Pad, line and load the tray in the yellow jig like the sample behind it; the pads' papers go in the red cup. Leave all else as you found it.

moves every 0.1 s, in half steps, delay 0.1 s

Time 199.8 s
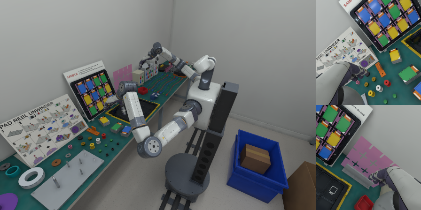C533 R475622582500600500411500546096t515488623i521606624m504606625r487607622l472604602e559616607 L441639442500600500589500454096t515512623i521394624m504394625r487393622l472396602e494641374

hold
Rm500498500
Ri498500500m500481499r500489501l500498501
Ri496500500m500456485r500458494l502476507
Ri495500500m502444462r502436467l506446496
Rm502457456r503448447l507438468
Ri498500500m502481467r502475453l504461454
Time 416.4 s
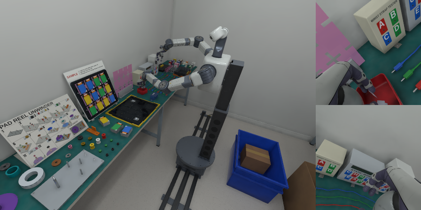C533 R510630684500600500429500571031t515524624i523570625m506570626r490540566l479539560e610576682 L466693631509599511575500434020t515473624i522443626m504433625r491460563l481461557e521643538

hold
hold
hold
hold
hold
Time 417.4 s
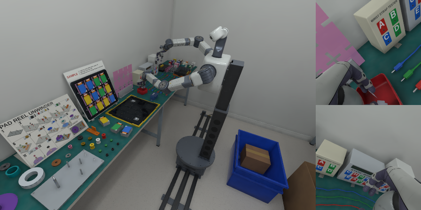C533 R510630684500600500429500571031t515524624i523570625m506570626r490540566l479539560e610576682 L466693631509599511575500434020t515473624i522443626m504433625r491460563l481461557e521643538

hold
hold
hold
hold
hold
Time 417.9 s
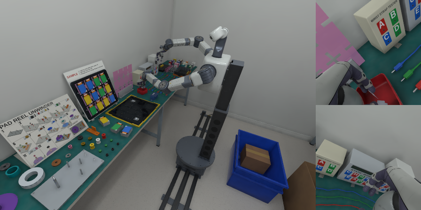C533 R510630684500600500429500571031t515524624i523570625m506570626r490540566l479539560e610576682 L466693631509599511575500434020t515473624i522443626m504433625r491460563l481461557e521643538

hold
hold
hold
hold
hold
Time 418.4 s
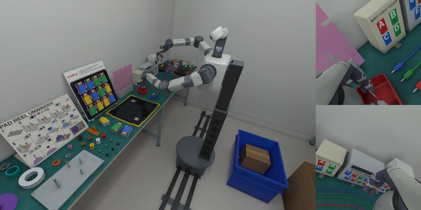C533 R510630684500600500429500571031t515524624i523570625m506570626r490540566l479539560e610576682 L466693631509599511575500434020t515473624i522443626m504433625r491460563l481461557e521643538

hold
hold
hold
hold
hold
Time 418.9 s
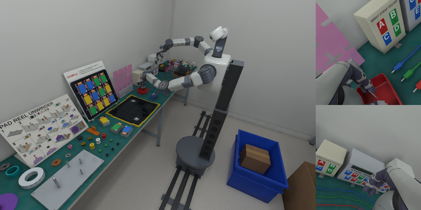C533 R510630684500600500429500571031t515524624i523570625m506570626r490540566l479539560e610576682 L466693631509599511575500434020t515473624i522443626m504433625r491460563l481461557e521643538

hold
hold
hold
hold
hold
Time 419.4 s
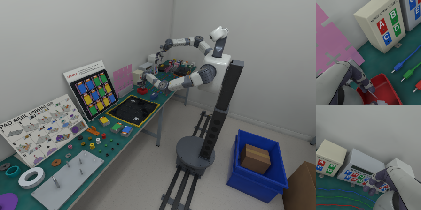C533 R510630684500600500429500571031t515524624i523570625m506570626r490540566l479539560e610576682 L466693631509599511575500434020t515473624i522443626m504433625r491460563l481461557e521643538

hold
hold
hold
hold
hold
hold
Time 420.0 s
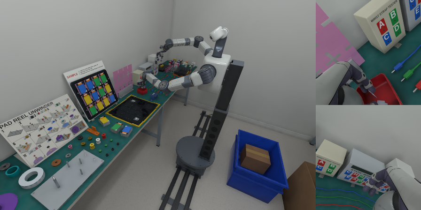C533 R510630684500600500429500571031t515524624i523570625m506570626r490540566l479539560e610576682 L466693631509599511575500434020t515473624i522443626m504433625r491460563l481461557e521643538

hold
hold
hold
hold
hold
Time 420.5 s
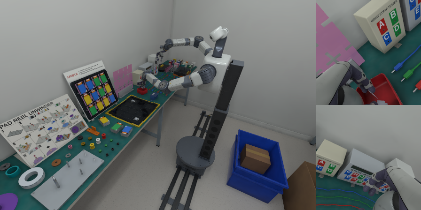C533 R510630684500600500429500571031t515524624i523570625m506570626r490540566l479539560e610576682 L466693631509599511575500434020t515473624i522443626m504433625r491460563l481461557e521643538

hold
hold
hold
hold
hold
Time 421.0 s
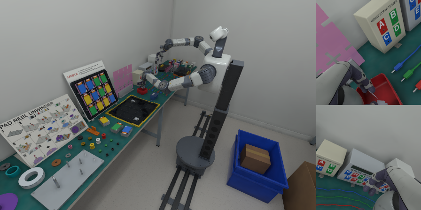C533 R510630684500600500429500571031t515524624i523570625m506570626r490540566l479539560e610576682 L466693631509599511575500434020t515473624i522443626m504433625r491460563l481461557e521643538

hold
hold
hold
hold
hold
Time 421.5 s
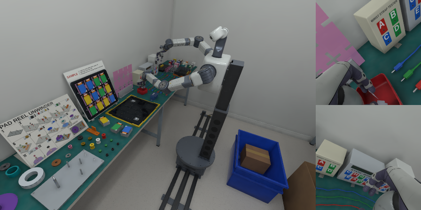C533 R510630684500600500429500571031t515524624i523570625m506570626r490540566l479539560e610576682 L466693631509599511575500434020t515473624i522443626m504433625r491460563l481461557e521643538

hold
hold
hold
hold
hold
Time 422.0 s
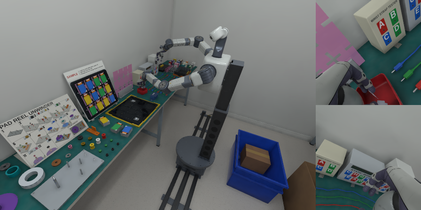C533 R510630684500600500429500571031t515524624i523570625m506570626r490540566l479539560e610576682 L466693631509599511575500434020t515473624i522443626m504433625r491460563l481461557e521643538

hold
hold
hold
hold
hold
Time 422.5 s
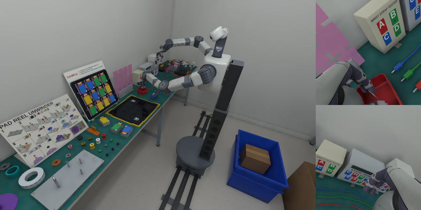C533 R510630684500600500429500571031t515524624i523570625m506570626r490540566l479539560e610576682 L466693631509599511575500434020t515473624i522443626m504433625r491460563l481461557e521643538

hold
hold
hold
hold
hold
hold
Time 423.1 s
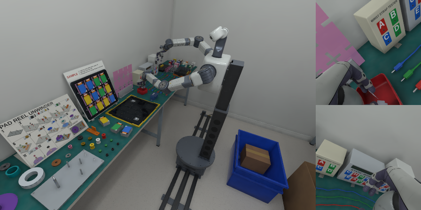C533 R510630684500600500429500571031t515524624i523570625m506570626r490540566l479539560e610576682 L466693631509599511575500434020t515473624i522443626m504433625r491460563l481461557e521643538

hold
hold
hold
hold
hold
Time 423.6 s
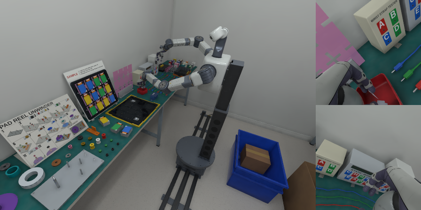C533 R510630684500600500429500571031t515524624i523570625m506570626r490540566l479539560e610576682 L466693631509599511575500434020t515473624i522443626m504433625r491460563l481461557e521643538

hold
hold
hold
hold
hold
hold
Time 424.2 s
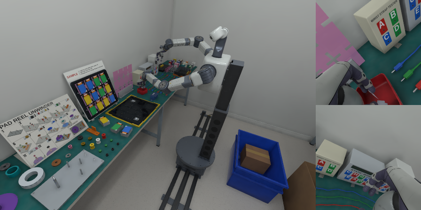C533 R510630684500600500429500571031t515524624i523570625m506570626r490540566l479539560e610576682 L466693631509599511575500434020t515473624i522443626m504433625r491460563l481461557e521643538

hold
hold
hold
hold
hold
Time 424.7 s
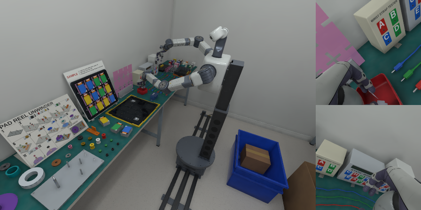C533 R510630684500600500429500571031t515524624i523570625m506570626r490540566l479539560e610576682 L466693631509599511575500434020t515473624i522443626m504433625r491460563l481461557e521643538

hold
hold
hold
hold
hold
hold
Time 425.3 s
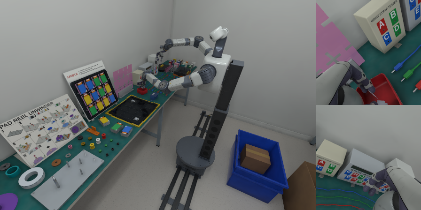C533 R510630684500600500429500571031t515524624i523570625m506570626r490540566l479539560e610576682 L466693631509599511575500434020t515473624i522443626m504433625r491460563l481461557e521643538

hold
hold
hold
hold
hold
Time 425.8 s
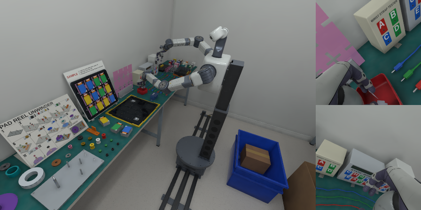C533 R510630684500600500429500571031t515524624i523570625m506570626r490540566l479539560e610576682 L466693631509599511575500434020t515473624i522443626m504433625r491460563l481461557e521643538

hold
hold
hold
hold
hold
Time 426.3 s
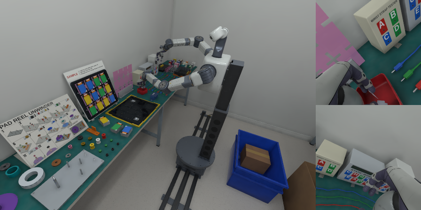C533 R510630684500600500429500571031t515524624i523570625m506570626r490540566l479539560e610576682 L466693631509599511575500434020t515473624i522443626m504433625r491460563l481461557e521643538

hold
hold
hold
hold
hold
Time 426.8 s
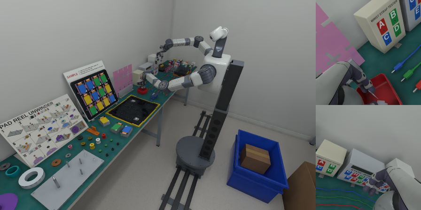C533 R510630684500600500429500571031t515524624i523570625m506570626r490540566l479539560e610576682 L466693631509599511575500434020t515473624i522443626m504433625r491460563l481461557e521643538

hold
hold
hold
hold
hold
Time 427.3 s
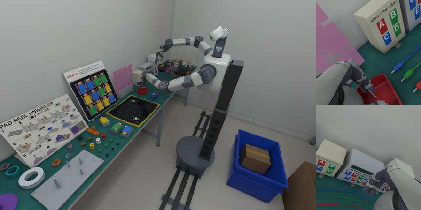C533 R510630684500600500429500571031t515524624i523570625m506570626r490540566l479539560e610576682 L466693631509599511575500434020t515473624i522443626m504433625r491460563l481461557e521643538

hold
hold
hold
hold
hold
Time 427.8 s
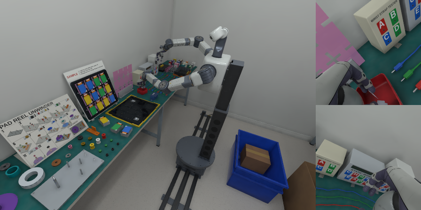C533 R510630684500600500429500571031t515524624i523570625m506570626r490540566l479539560e610576682 L466693631509599511575500434020t515473624i522443626m504433625r491460563l481461557e521643538

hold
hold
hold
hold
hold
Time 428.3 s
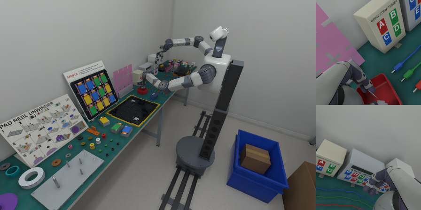C533 R510630684500600500429500571031t515524624i523570625m506570626r490540566l479539560e610576682 L466693631509599511575500434020t515473624i522443626m504433625r491460563l481461557e521643538

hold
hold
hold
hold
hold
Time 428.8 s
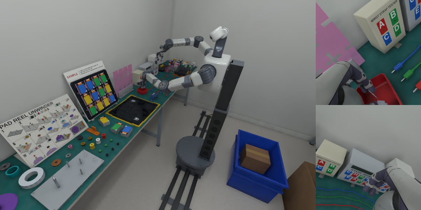C533 R510630684500600500429500571031t515524624i523570625m506570626r490540566l479539560e610576682 L466693631509599511575500434020t515473624i522443626m504433625r491460563l481461557e521643538

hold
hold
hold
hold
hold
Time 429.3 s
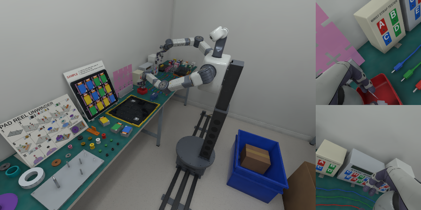C533 R510630684500600500429500571031t515524624i523570625m506570626r490540566l479539560e610576682 L466693631509599511575500434020t515473624i522443626m504433625r491460563l481461557e521643538

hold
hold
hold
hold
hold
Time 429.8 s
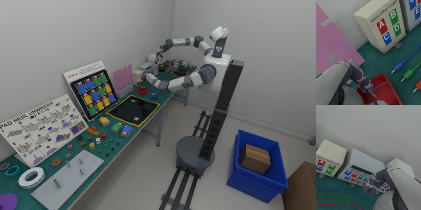C533 R510630684500600500429500571031t515524624i523570625m506570626r490540566l479539560e610576682 L466693631509599511575500434020t515473624i522443626m504433625r491460563l481461557e521643538

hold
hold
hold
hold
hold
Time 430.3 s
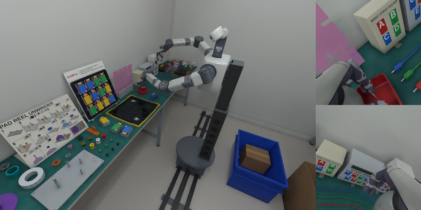C533 R510630684500600500429500571031t515524624i523570625m506570626r490540566l479539560e610576682 L466693631509599511575500434020t515473624i522443626m504433625r491460563l481461557e521643538

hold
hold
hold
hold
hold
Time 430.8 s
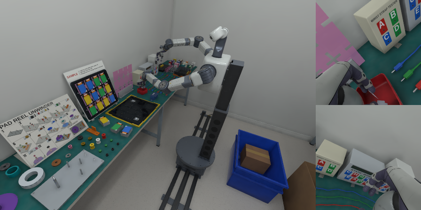C533 R510630684500600500429500571031t515524624i523570625m506570626r490540566l479539560e610576682 L466693631509599511575500434020t515473624i522443626m504433625r491460563l481461557e521643538

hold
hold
L502510501
L503522502
L503528502
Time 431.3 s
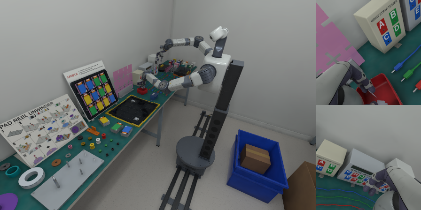C533 R510630684500600500429500571031t515524624i523570625m506570626r490540566l479539560e610576682 L466694631509599511575500434020t515473624i522443626m504433625r491460563l481461557e522644538

L503526502
L502516501
hold
hold
hold
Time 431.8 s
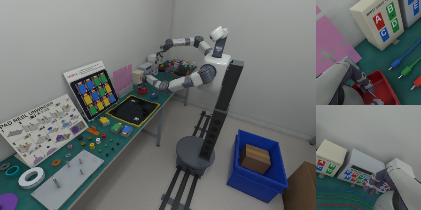C533 R510630684500600500429500571031t515524624i523570625m506570626r490540566l479539560e610576682 L466698631509599511575500434020t515473624i522443626m504433625r491460563l481461557e523645539

hold
hold
hold
Lt510506500i499505498
hold
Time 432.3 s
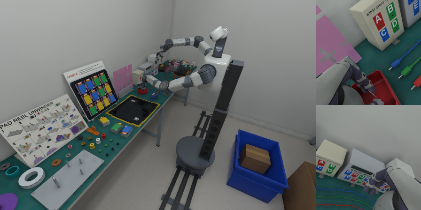C533 R510630684500600500429500571031t515524624i523570625m506570626r490540566l479539560e610576682 L466698631509599511575500434020t515473624i522443626m504433625r491460563l481461557e523645539

Li499503498
Lt503502500i500499499
Li500494501
Li501491502
Li501491503
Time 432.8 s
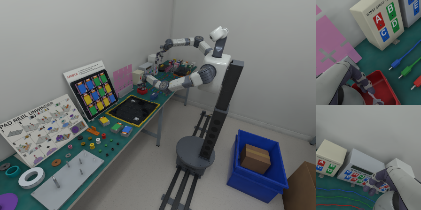C533 R510630684500600500429500571031t515524624i523570625m506570626r490540566l479539560e610576682 L466698631509599511575500434025t524479624i521445624m504433625r491460563l481461557e523645539

Li501496502
Li501502500
Li500506499
Li500507499
hold
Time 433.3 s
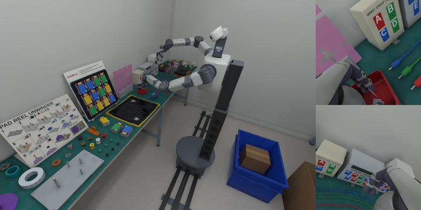C533 R510630684500600500429500571031t515524624i523570625m506570626r490540566l479539560e610576682 L466698631509599511575500434027t525479624i522441626m504433625r491460563l481461557e523645539

hold
hold
hold
hold
hold
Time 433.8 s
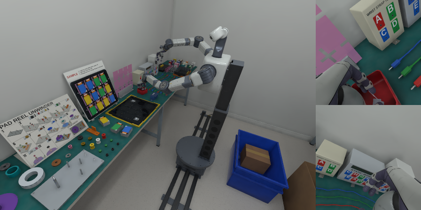C533 R510630684500600500429500571031t515524624i523570625m506570626r490540566l479539560e610576682 L466698631509599511575500434025t525479624i522445626m504433625r491460563l481461557e523645539

hold
hold
hold
hold
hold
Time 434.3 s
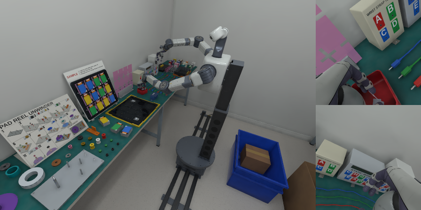C533 R510630684500600500429500571031t515524624i523570625m506570626r490540566l479539560e610576682 L466698631509599511575500434025t525479624i522445626m504433625r491460563l481461557e523645539

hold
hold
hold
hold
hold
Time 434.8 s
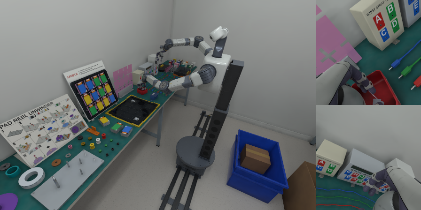C533 R510630684500600500429500571031t515524624i523570625m506570626r490540566l479539560e610576682 L466698631509599511575500434025t525479624i522445626m504433625r491460563l481461557e523645539

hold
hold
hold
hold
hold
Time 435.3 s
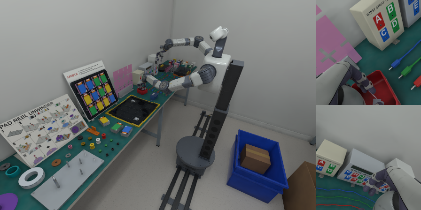C533 R510630684500600500429500571031t515524624i523570625m506570626r490540566l479539560e610576682 L466698631509599511575500434025t525479624i522445626m504433625r491460563l481461557e523645539

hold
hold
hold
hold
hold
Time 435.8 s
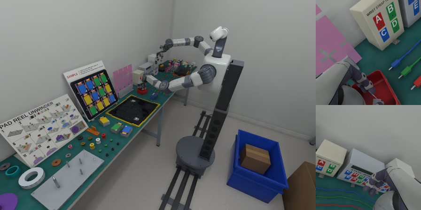C533 R510630684500600500429500571031t515524624i523570625m506570626r490540566l479539560e610576682 L466698631509599511575500434025t525479624i522445626m504433625r491460563l481461557e523645539

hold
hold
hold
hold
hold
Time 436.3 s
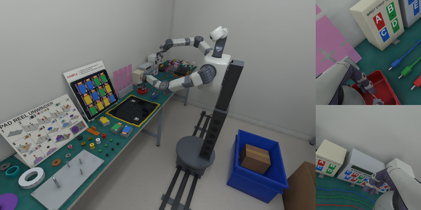C533 R510630684500600500429500571031t515524624i523570625m506570626r490540566l479539560e610576682 L466698631509599511575500434025t525479624i522445626m504433625r491460563l481461557e523645539

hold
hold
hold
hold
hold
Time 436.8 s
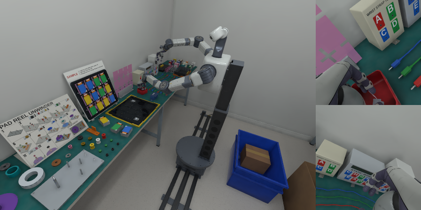C533 R510630684500600500429500571031t515524624i523570625m506570626r490540566l479539560e610576682 L466698631509599511575500434025t525479624i522445626m504433625r491460563l481461557e523645539

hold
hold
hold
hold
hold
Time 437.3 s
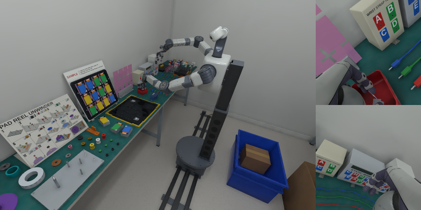C533 R510630684500600500429500571031t515524624i523570625m506570626r490540566l479539560e610576682 L466698631509599511575500434025t525479624i522445626m504433625r491460563l481461557e523645539

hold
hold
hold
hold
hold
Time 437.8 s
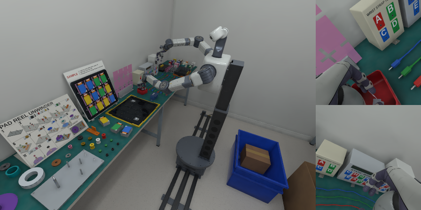C533 R510630684500600500429500571031t515524624i523570625m506570626r490540566l479539560e610576682 L466698631509599511575500434025t525479624i522445626m504433625r491460563l481461557e523645539

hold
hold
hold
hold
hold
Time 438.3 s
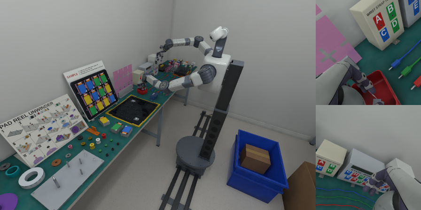C533 R510630684500600500429500571031t515524624i523570625m506570626r490540566l479539560e610576682 L466698631509599511575500434025t525479624i522445626m504433625r491460563l481461557e523645539

Lt500504500i499509496
Li498510496
Li498510496
Li499506497
Li500500499
